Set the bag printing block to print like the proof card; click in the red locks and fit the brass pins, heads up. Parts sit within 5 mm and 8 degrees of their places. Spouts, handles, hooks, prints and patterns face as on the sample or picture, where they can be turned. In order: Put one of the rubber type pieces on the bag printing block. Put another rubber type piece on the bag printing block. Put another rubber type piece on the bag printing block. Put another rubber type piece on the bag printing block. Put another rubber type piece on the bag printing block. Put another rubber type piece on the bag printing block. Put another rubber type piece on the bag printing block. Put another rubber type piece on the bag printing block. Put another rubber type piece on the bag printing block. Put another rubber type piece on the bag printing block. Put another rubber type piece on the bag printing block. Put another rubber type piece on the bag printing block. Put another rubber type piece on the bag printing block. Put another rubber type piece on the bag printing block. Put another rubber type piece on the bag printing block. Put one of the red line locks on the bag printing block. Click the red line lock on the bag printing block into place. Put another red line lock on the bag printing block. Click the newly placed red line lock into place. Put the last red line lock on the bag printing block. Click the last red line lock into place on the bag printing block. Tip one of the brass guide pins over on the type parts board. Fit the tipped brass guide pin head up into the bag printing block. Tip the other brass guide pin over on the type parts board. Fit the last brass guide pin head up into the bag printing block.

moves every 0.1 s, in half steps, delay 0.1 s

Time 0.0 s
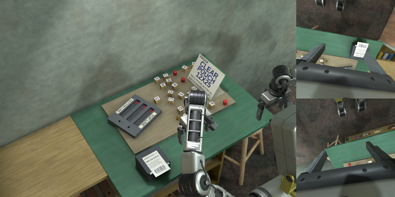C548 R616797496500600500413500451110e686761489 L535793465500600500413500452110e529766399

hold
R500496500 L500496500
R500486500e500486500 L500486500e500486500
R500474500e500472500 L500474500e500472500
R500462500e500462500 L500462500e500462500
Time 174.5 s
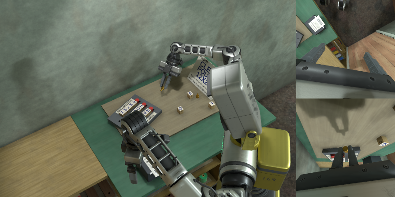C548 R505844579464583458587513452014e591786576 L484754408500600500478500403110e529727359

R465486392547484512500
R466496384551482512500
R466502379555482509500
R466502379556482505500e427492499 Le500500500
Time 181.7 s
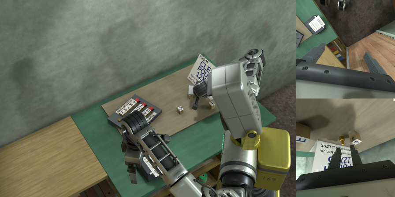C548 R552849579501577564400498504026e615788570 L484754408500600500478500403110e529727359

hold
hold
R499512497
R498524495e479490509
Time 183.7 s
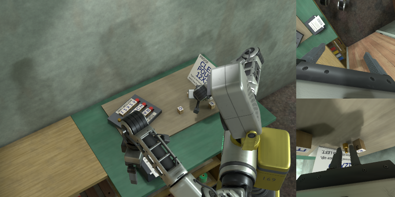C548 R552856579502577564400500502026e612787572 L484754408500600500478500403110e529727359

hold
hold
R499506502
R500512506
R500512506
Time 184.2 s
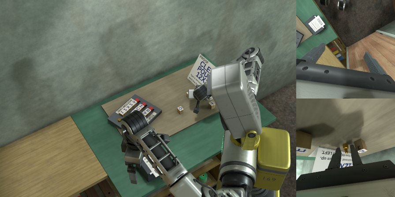C548 R552856579502577564400500502026e612787572 L484754408500600500478500403110e529727359

R499508504
hold
R500502500
R500502500500500500474
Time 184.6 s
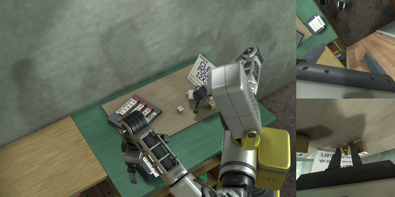C548 R552858580502577564400500502026e611787572 L484754408500600500478500403110e529727359

hold
R500500500
hold
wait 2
R501486498495500502500
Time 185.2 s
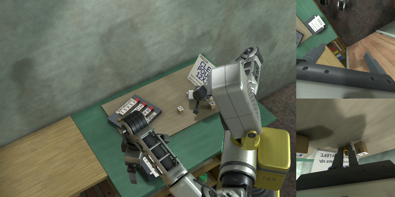C548 R552858580502577564400500502014e611787572 L484754408500600500478500403110e529727359

R501476496486502503500
R501478486465502506500
R501486470443502508500e563512471
R502494445427504510500e559520470
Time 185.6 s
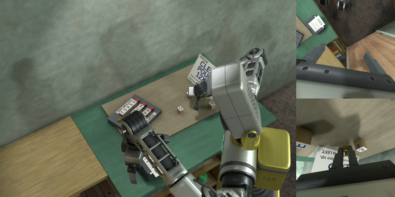C548 R552855578500584554400499503014e617787570 L484754408500600500478500403110e529727359

R497502421418504511500e541520478
R474504425412504510500e501512498
R448500447411504508500e462506519
R433496480416504506500
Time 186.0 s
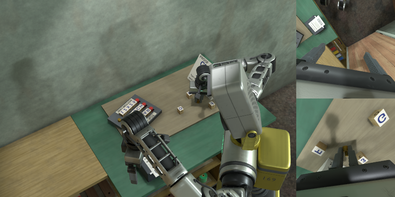C548 R550854565494600499401494508014e625790565 L484754408500600500478500403110e529727359

R432492510421504503500
R436492526429504504500
R438494531438504504500
R439502534450502502500
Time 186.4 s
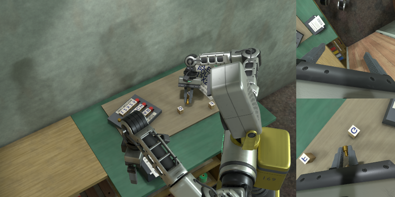C548 R535853566490579440401498514014e601786574 L484754408500600500478500403110e529727359

R438512538467502502500e375500506
R444520534482502502500e396522496
R461520523
R479516511
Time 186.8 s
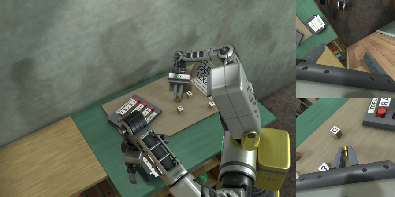C548 R524855572489565425401500515014e582787575 L484754408500600500478500403110e529727359

R491510505
R497506501500500500512
R500504500
hold
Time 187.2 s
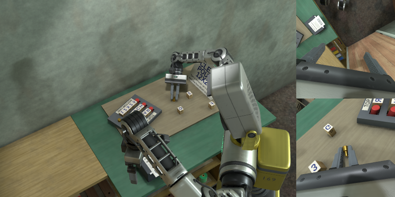C548 R521858574489564424401500515014e577789575 L484754408500600500478500403110e529727359

hold
hold
hold
hold
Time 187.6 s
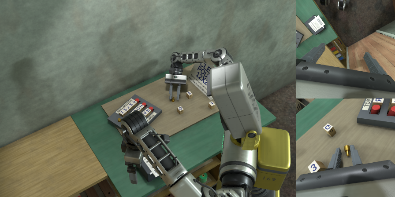C548 R521858574489564424401500515026e576789575 L484754408500600500478500403110e529727359

hold
hold
R502498501
hold
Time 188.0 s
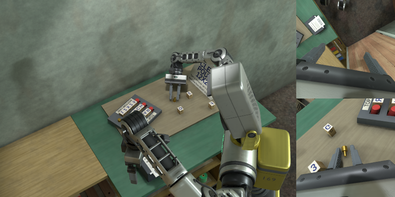C548 R521858574489564424401500515026e577789575 L484754408500600500478500403110e529727359

R500500500
hold
hold
R500500500511500500500
R500500500525500497500
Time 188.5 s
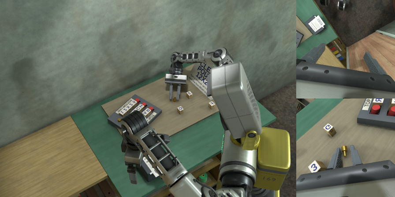C548 R521858574489566426401500515026e578788575 L484754408500600500478500403110e529727359

R503500499546500492500
R503498499567500488500
R501496498581500487500
R498496499587500487500
